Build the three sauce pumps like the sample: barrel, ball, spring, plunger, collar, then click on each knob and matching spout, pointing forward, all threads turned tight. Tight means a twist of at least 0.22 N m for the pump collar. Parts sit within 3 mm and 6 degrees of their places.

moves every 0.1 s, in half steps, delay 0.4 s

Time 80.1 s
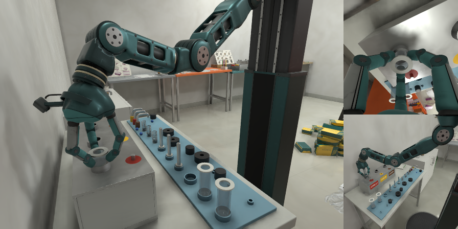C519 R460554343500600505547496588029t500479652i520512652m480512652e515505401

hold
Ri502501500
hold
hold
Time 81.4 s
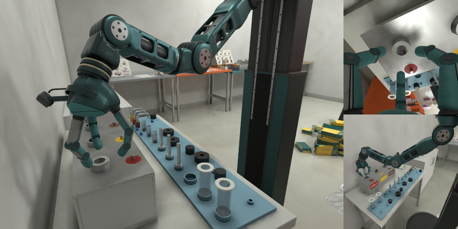C519 R466550342500600504542497590064t500460652i535520652m465520653e519509401

R612508492499478497500
R610514492498478499500
R608520491498478499500
R605530492499478497500
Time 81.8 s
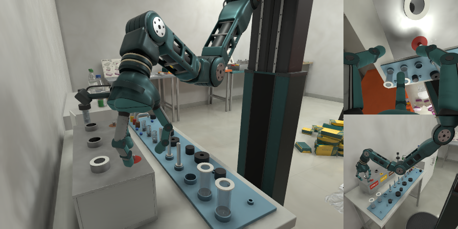C519 R488550341499600502528498596065t500459652i535520652m465520653e531520404

R596538492499478497500
R583542493498482499500
R568538494498486499500
R549528497500488500500
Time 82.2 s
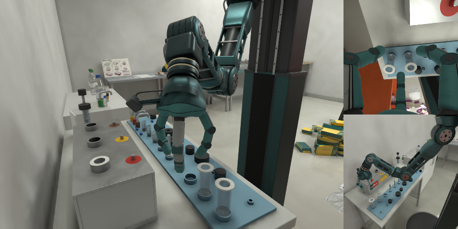C519 R510554339499600501513499599065t500459652i535520652m465520653e542527407

R534520497500492500500
R518512499
R506504500499498497500
hold
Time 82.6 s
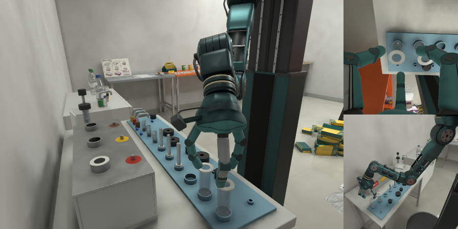C519 R525561338499600500502500600065t500459652i535520652m465520653e550531411

R498500499500500500500
hold
hold
R500518500t500503500i498499500m503499500
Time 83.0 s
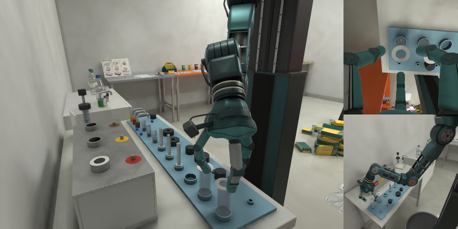C519 R527563338500600500499500600065t500459652i535520652m465520653e551532411

R499538497t500508500i493496500m507496500
R500546500t500512500i490494500m511494500
R500538500t500512500i490494500m511494500
R500522500t500512500i490494500m511494500
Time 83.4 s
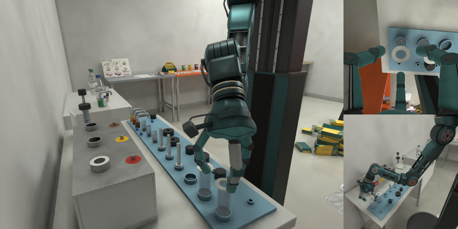C519 R527564337499600500500500600064t500460652i535520652m465520653e551532412

Rt500502499i498499499m502499499
Rt500505498i493496497m507496497
Rt500504500i496498500m504498500
Rt500503501i498499501m503499501
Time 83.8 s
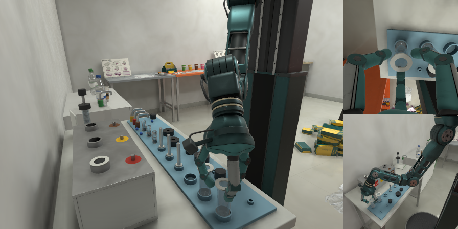C519 R527572337500600500500500600036t500475653i524514653m477513653e552533413

Rt500498501i502501501m499501501
Rt500501499i497498498m504498498
Rt500505497i493496496m508496496
Rt500507498i492495497
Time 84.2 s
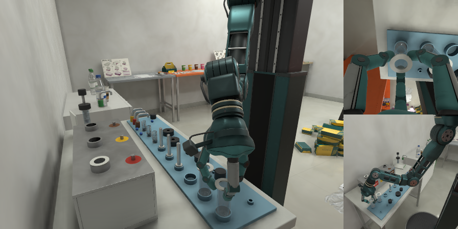C519 R527572337500600500500500600028t500478652i520511652m481511652e552533413

Rt500506498
Rm507496497
hold
R500496500t500506498i492496497m508496497
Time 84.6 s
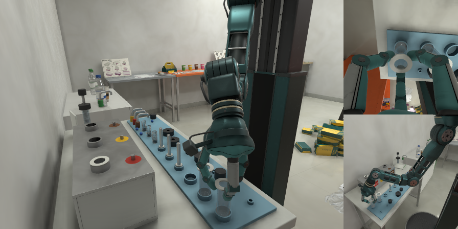C519 R527572337500600500500500600026t500479652i519511651m482510651e552533413

R500484500
R500464500
R495440502497500501500
R489420506498500504500i491495496m509495496
R470414516498500506500t500507497
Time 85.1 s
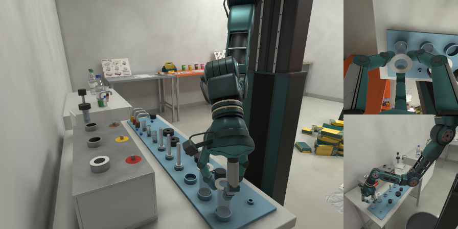C519 R527571337500600500500500600025t500479652i518511652m482510652e552533413

R448418526498500506500
R426434536498500506500t500508497i490494496m510494496
R411448543497500507500
R405460547497502507500
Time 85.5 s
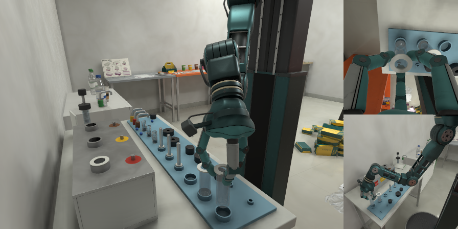C519 R526558338498600498500502600025t500479652i518511652m482510652e549531410

R403462546497502507500
R405462547497500507500
R405462547497500507500
R405464547497500507500
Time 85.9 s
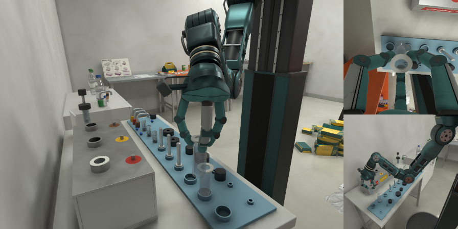C519 R510545346493600496500504600025t500480652i518511652m482510652e541528410

R403466546495502507500
R402474548497502507500
R400482547497500507500
R400492547497500507500
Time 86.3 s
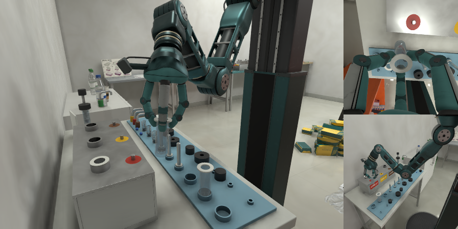C519 R490537355488599493500507600025t500480652i518511652m482510652e530525413

R403502546497502507500
R416508541497502507500
R429510535498500506500
R448508526498500504500
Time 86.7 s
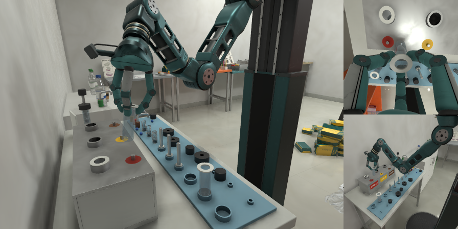C519 R469533365483598490500510600025t500480652i518511652m482510652e519520417

R462506519498500504500
R479502509
hold
hold
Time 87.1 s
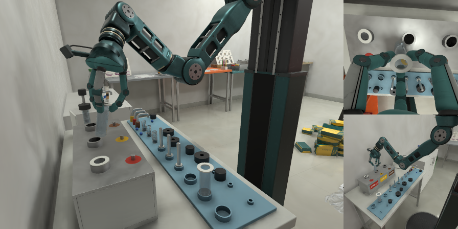C519 R453534373480597489500511599025t500480652i518511652m482510652e512517422

hold
hold
R503512499503500499500
R503520499505500498500t500507497i489495495m510495495
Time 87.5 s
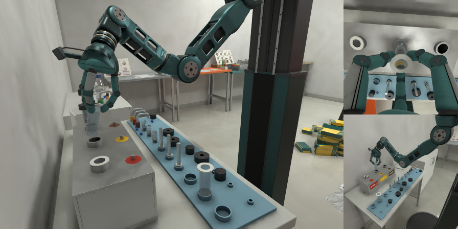C519 R449535375478597488500512599025t500480652i518511652m482510652e511517423

R502520501
R500512500
R503508503
R507502505501502498500
R498500499506502490500
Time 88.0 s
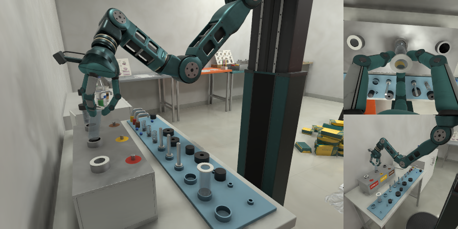C519 R449538374479597490500510600025t500480652i518511652m483510652e512517422

R488500493512500481500
R479500487514498476500
R479504487514498476500
R485510489511500483500
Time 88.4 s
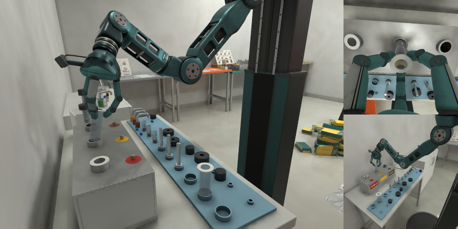C519 R450539375480598491501509600025t500480652i518511652m483510652e513518423

R493518495506500492500
R498534499
R500548500
R500552500
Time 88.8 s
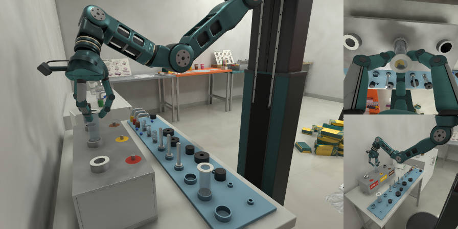C519 R446540373497600502501498600025t500480652i518511652m483510652e503505417

R500544500
R500534500
R502524501i489495494m510495495
Ri489495494m510495495
